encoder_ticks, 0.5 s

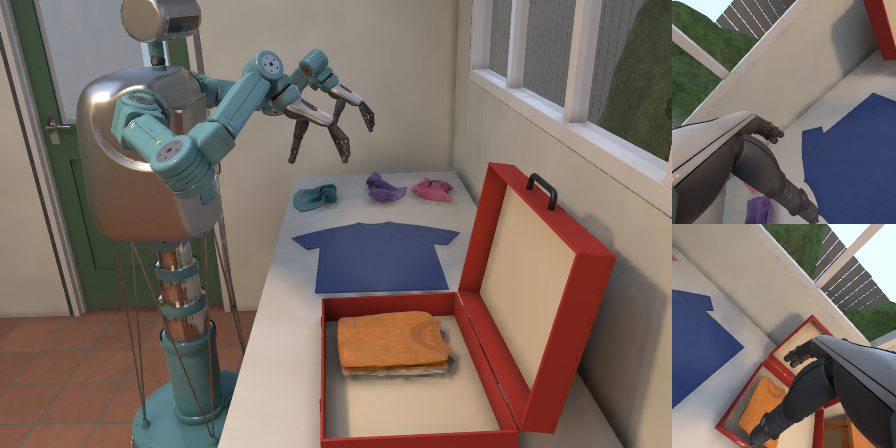R joints 72 60 -41 124 -114 99 -131, 452 -284 416, 0 0 -100, 100 0 0, 96, tips 15 -12 123, 21 106 124, 4 106 125. L joints 73 36 -51 105 47 -98 50, 543 185 372, 0 0 -100, -100 0 0, 96, tips 15 12 123, 21 -106 124, 4 -106 125. Torso joints 389. Base. Camera 493 -1493 749, -1 92 -38, 100 -1 -5
2863,2736,1584,3456,746,3171,562,96,15,-12,123,21,106,124,4,106,125,2884,2454,1469,3240,2585,937,2616,96,15,12,123,21,-106,124,4,-106,125,389,0,0,2048

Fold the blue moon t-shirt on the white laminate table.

2862,2739,1586,3457,747,3168,561,96,15,-12,123,21,106,124,4,106,125,2885,2453,1468,3241,2584,935,2617,96,15,12,123,21,-106,124,4,-106,125,389,8,47,2036
